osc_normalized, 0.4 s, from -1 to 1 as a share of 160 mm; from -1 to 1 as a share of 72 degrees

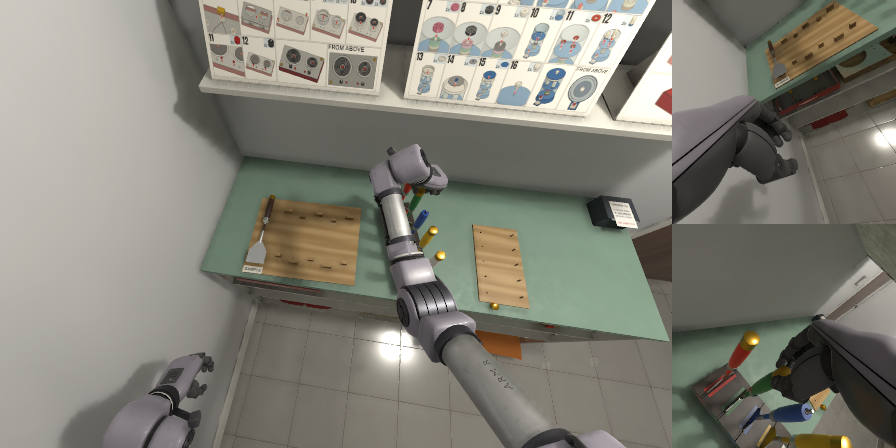R 632 -311 325, 0 0 -100, 33 -94 0, 13, tips 18 34 124, 22 61 124, 5 63 125, -12 43 56, -28 41 51. L 195 337 214, -21 0 -98, -98 4 21, 26, tips 15 -26 124, 22 -68 126, 5 -68 126, -11 -40 66, -27 -38 59. Base. Camera 221 -7 993, 44 -5 -90, -11 -99 0

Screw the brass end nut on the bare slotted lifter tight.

[0.008, 0.013, 0.000, -0.001, 0.001, 0.023, 1.00, -0.017, -0.113, 0.078, 0.002, 0.058, 0.023, 0.000, 0.062, 0.036, 0.000, 0.000, 0.000, 0.000, 0.000, 0.000, 0.000, 0.000, 0.000, 0.000, 0.000, 0.000, 0.44, 0.000, 0.000, 0.000, 0.000, 0.000, 0.000, 0.000, 0.000, 0.000, 0.000, 0.000, 0.000, 0.000, 0.000, 0.000, 0.000, 0.000, 0.000]
